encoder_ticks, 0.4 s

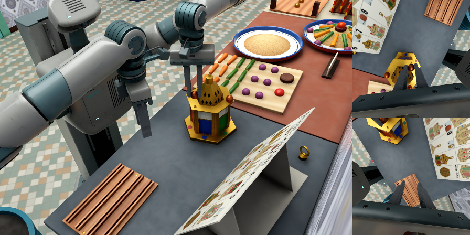R joints 124 29 -83 108 -54 102 23, 454 -99 240, 0 0 -100, 88 -47 0, 42. L joints 127 37 -92 118 -54 94 27, 435 141 197, 0 0 -100, -82 -57 0, 22. Torso joints 487. Base. Camera 939 -449 794, -53 52 -67, 75 66 -8
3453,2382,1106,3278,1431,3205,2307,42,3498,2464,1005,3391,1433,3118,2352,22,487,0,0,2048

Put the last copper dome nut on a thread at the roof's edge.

3453,2382,1106,3279,1431,3204,2307,42,3463,2472,990,3436,1393,3082,2375,0,487,0,0,2048
